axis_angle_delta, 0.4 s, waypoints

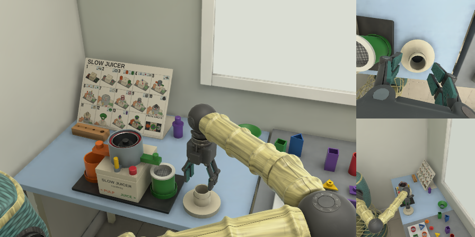R 613 -350 113, -1 0 -100, -18 -98 0, 72. Base. Camera -293 -594 926, 80 28 -53, 32 -95 -1

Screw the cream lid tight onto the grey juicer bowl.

position: 0.0 -0.6 -0.5; rotation: -0.89 -0.45 0.00 0.3; gripper: 7.2
base: 0.0 0.0 0.0
